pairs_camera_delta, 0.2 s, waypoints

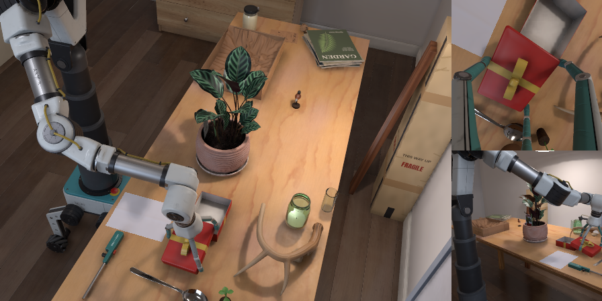R -91 292 1414, 10 52 85, 94 22 -25, 156, tips 0 -93 200, 70 41 203, -69 40 204. Base. Camera 1270, 4 -69 -72

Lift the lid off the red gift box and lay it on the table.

position x=+0 y=+0 z=+0 grip=-13 thumb thumb_x=+0 thumb_y=+2 thumb_z=+0 index index_x=-8 index_y=-5 index_z=+2 middle middle_x=+8 middle_y=-5 middle_z=+2 | base forward=+0 left=+0 turn_left=+0.0
